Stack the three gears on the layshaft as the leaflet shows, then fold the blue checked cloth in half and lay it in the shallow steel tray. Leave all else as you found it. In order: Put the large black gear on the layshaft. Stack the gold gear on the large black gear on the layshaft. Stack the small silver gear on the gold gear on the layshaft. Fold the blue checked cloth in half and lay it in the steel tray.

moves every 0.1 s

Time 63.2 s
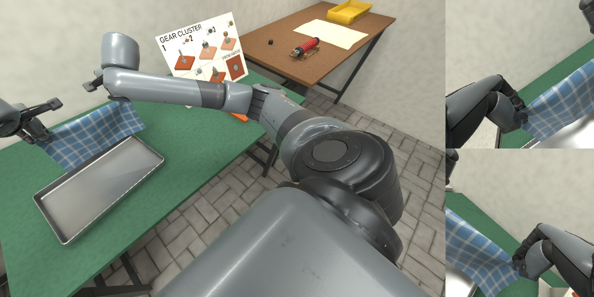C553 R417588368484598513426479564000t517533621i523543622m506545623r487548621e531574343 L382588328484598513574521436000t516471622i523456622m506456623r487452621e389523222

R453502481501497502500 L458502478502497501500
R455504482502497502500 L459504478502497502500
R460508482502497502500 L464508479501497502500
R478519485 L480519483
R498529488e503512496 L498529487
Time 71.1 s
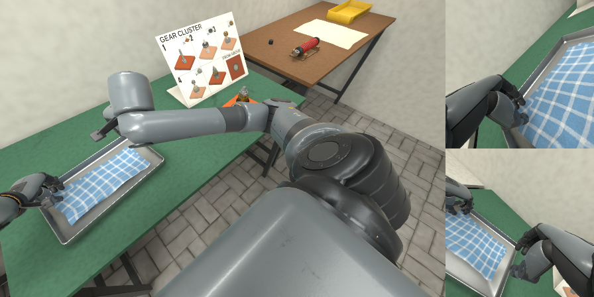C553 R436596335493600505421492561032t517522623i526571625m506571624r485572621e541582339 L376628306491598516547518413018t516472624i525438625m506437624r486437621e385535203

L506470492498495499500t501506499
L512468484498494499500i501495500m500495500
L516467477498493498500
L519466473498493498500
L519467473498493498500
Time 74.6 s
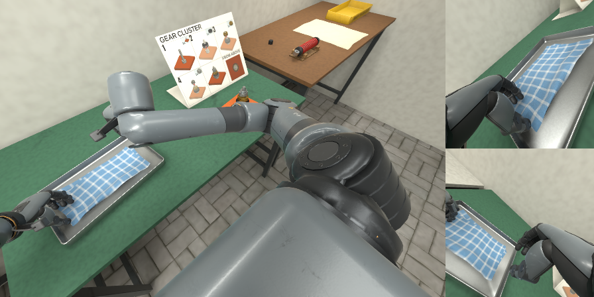C553 R435596335493600505421491561032t517522623i526571625m506571624r485572621e541582339 L388632292507599508543505410045t517482624i526421625m506421625r485421621e385533195

L503504499t499512500i501494500m500491500r500495500
L503504500t499508500i500499500m500496500r500499500
L503504500t500514500i501494500m500491500r499494500
Lt500510500i500498500m500496500r500498500
L503504499t501515499i501493500m500490499r499493500
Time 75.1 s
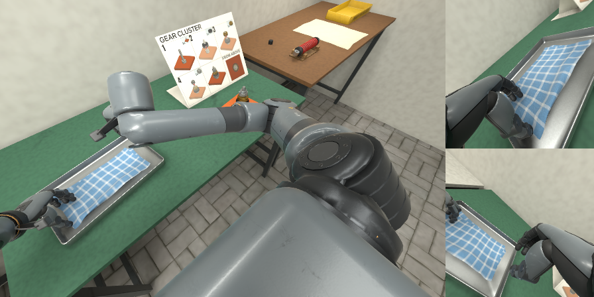C553 R435596335493600505421491561032t517522623i526571625m506571624r485572621e540582339 L389632293507599508543504410063t516493624i527416625m506412625r484416621e385534195

L503504499t501512499m500495500
L502503500m500497500
L502503500t500502500i500501500r500500499
Lt500492501i500504500m500502500r500505500
Lt500484501i499507500m500504500
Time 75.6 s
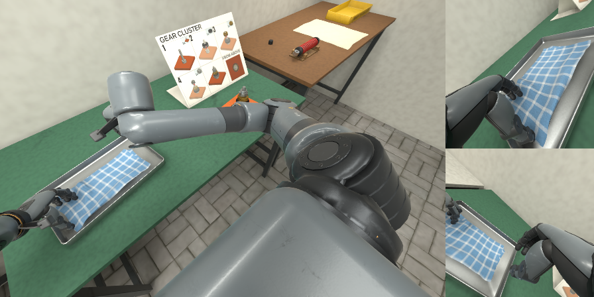C553 R435596335493600505421491561032t517522623i526571625m506571624r485572621e541582339 L390632293507599508543504410072t516500623i527414625m506409624r484414621e385534196

Lt501479501i499509500m500505500
Lt501483500m500505500r500502500
Lt501490500m500504500r500504500
Lt500496499i500503500m500505500r501507500
Lt500497500i500504500m500506500r501508500
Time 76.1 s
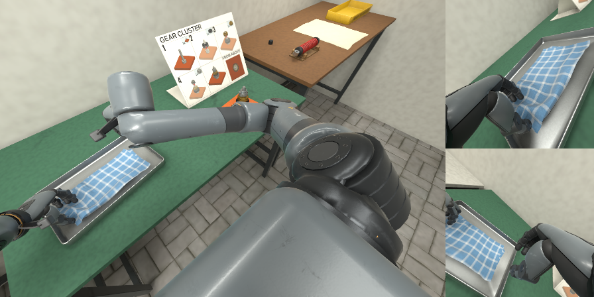C553 R435596335493600505421491561032t517522623i526571625m506571624r485572621e540582339 L390632293507599508543504410047t517483624i526423625m506416624r485421621e385534196

Lt500499500r501507500
Lm500504500r500505500
Lm500503500r500504500
Li500501500
Lm500502500r500502500
hold
Li500501500m500502500r500502500
hold
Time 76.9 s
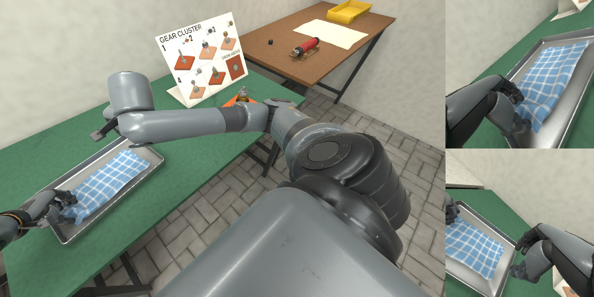C553 R435596335493600505421491561032t517522623i526571625m506571624r485572621e540582339 L390632293507599508543504410042t517483624i526427625m506422624r485430621e385534196

L499498499500499501500
L500488499500498502500t499499500
L500477500500496502500m500501500r500501500
L501471499499495502500t499504500i501493500m500496500r499491500
L502465495499494503500t500510500i501487500m500491500r499486500
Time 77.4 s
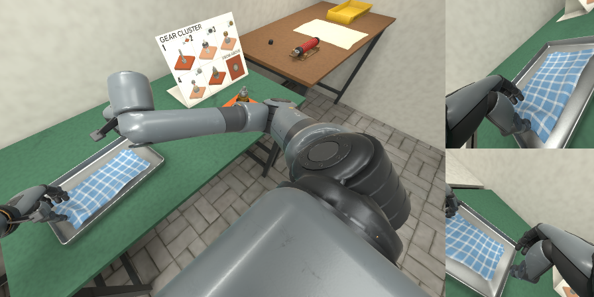C553 R435596335493600505421491561032t517522623i526571625m506571624r485572621e541582339 L390622292503600507549505413045t516484624i526424625m506421624r485426622e386531192

L501458490499492504500t500512500i501486500m500488500r499487500
L501457487499492504500r499489500
L502459487499493503500r499492500
L502467489499494502500i500498500
L501478493499496501500
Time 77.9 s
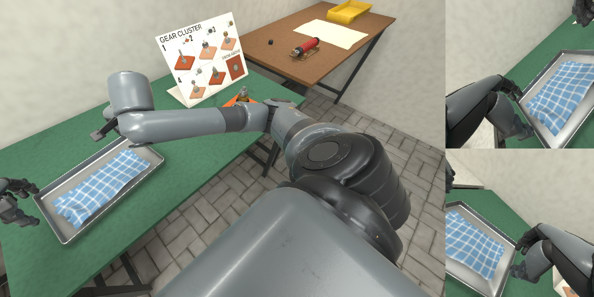C553 R435596335493600505421491561032t517522623i526571625m506571624r485572621e541582339 L391601286496600507560507420067t517495624i527412625m506411624r484411621e391524181

L500489496499498501500
hold
hold
L500500500
hold
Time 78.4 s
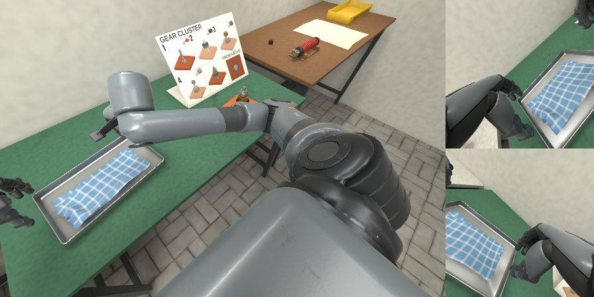C553 R435596335493600505421491561032t517522623i526571625m506571624r485572621e541582339 L391599285496600506561507421067t516495624i527411625m506411624r484411621e392523180

hold
hold
hold
hold
hold
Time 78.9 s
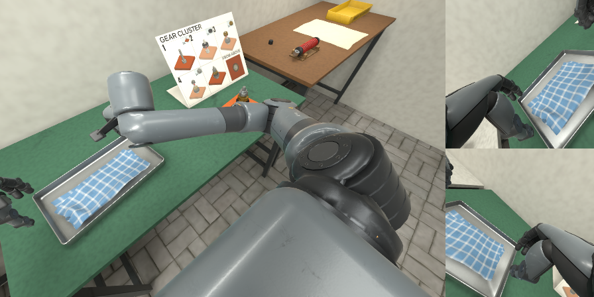C553 R435596335493600505421491561032t517522623i526571625m506571624r485572621e541582339 L391599285496600506561507421067t516495624i527411625m506411624r484411621e392523180

done
